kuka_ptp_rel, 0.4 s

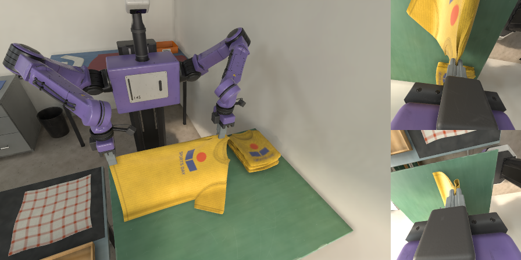R joints 143 37 40 102 103 87 -75, 497 -206 225, 1 0 -100, -100 -1 -1, 4. L joints 146 39 36 103 -27 -86 -26, 494 230 226, 0 0 -100, -100 -1 0, 4. Torso joints 677. Base. Camera 1051 -118 789, -71 29 -64, 36 93 4

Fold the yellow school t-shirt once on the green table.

R: PTP_REL {A1 9.36, A2 1.42, A3 0.05, A4 2.25, A5 1.58, A6 8.31, A7 -3.56}
R: GRIP(1.5)
L: PTP_REL {A1 9.52, A2 1.21, A3 0.00, A4 2.21, A5 8.40, A6 -8.71, A7 3.67}
L: GRIP(1.1)
SET_torso({t1 -1.3})
